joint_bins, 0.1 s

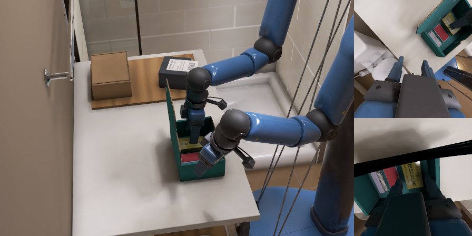R joints -23 8 94 -3 -96 31, 477 -61 909, 11 -1 -99, -14 -99 0, 61. L joints 11 12 108 24 -109 -59, 525 213 1031, 22 -35 -91, -86 -52 -1, 50. Torso joints 792. Base. Camera 867 1162 2057, -20 -74 -64, -96 29 -3

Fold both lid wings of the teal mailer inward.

130 124 145 129 119 117 166 128 128 128 128 128 128 135 128 128 128 128
